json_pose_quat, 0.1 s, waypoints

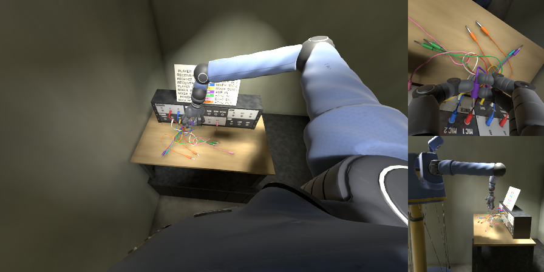R 712 -135 180, 8 19 -98, 7 98 20, 5, tips 0 -15 157, 15 11 159, -15 14 160. Head -19 53. Camera 126 -13 854, 57 -20 -80, -32 -95 1
{"arm": {"position": [0.712, -0.135, 0.180], "rotation": [0.038, 0.037, 0.994, 0.097], "gripper": 0.005, "thumb": [0.000, -0.015, 0.157], "index": [0.015, 0.011, 0.159], "middle": [-0.015, 0.014, 0.160]}, "head": [-0.330, 0.925]}

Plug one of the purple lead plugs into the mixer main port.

{"arm": {"position": [0.707, -0.198, 0.167], "rotation": [0.057, 0.133, 0.984, 0.099], "gripper": 0.000, "thumb": [0.000, 0.003, 0.145], "index": [0.015, -0.004, 0.151], "middle": [-0.015, -0.003, 0.150]}, "head": [-0.328, 0.923]}
